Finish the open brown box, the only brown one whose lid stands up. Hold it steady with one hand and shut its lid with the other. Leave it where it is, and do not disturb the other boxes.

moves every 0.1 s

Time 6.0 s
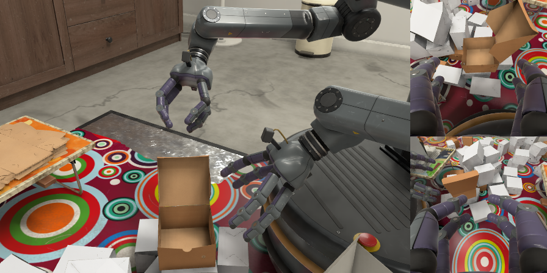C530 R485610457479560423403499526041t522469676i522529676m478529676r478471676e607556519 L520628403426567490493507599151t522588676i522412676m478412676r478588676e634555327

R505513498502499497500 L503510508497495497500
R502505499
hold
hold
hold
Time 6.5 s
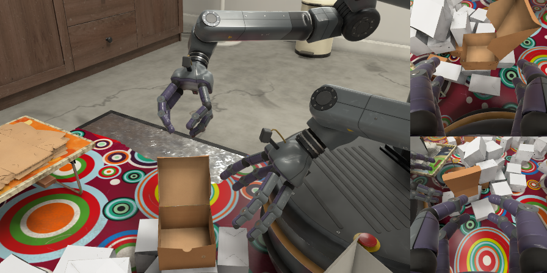C530 R486612457480562424403500525040t522470676i522530676m478529676r478471676e606556519 L520629404428568486490509599151t522588676i522412676m478412676r478588676e634558332

hold
L499502500
hold
hold
L492511499
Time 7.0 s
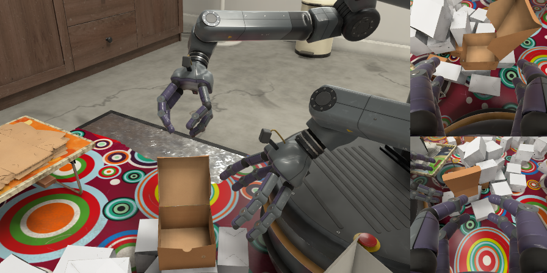C530 R486612457480562424403500525040t522470676i522530676m478530676r478471676e606556519 L520630404428568486490509599151t522588676i522412676m478412676r478588676e634558332

L484522497
L479529496
L477531497500501499500
L476531497
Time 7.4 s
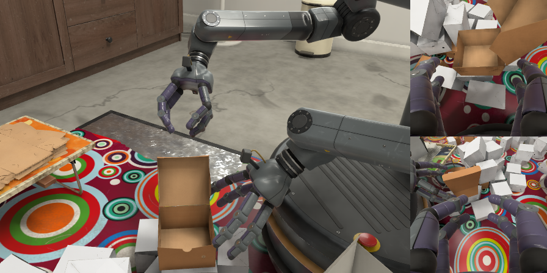C530 R486612457480562424403500525040t522470676i522530676m478530676r478471676e606556519 L510642403428568486490510599151t522588676i522412676m478412676r478588676e628561337

L479529496
L485524496
L489518497
L495510498
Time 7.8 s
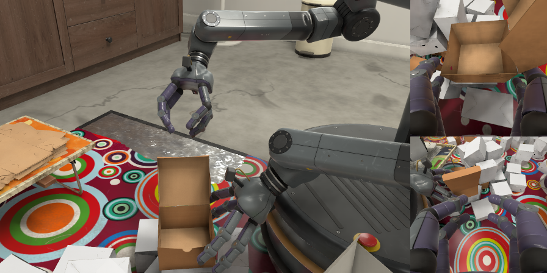C530 R486612457480562424403500525040t522470676i522530676m478530676r478471676e606556519 L503652402428568486491510599151t522588676i522412676m478412676r478588676e622564341

L498503499
hold
hold
R498506495 Lt500496500i500504500m500504500r500496500
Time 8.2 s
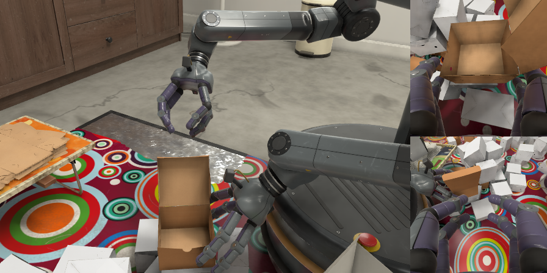C530 R486612457480562424403500525040t522470676i522530676m478530676r478471676e606556519 L503652401428568487491510599151t522587676i522412676m478412676r478588676e621564341

R497512489 Lt500488500i500512500m500512500r500488500
R496516484 Lt500488500i500512500m500512500r500488500
R496517482 Lt500491500i500511500m500511500r500489500
R496518480 Lt500494500i500510500m500510500r500490500
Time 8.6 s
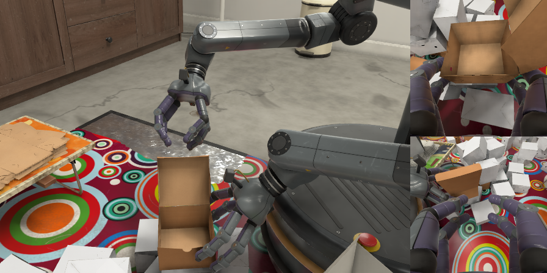C530 R484619449480561424403500525040t522470676i522530676m478530676r478470676e603559516 L503652401428568487491510599128t522574676i522427676m478427676r478573676e621564341

R495518478 Lt500495500i500504500m500504500r500496500
R496517476 Lt500495500i500504500m500504500r500501500
R496513474 Lt500505500r500497500
R498506472 Lt500502501i500508501m500507501r500491501
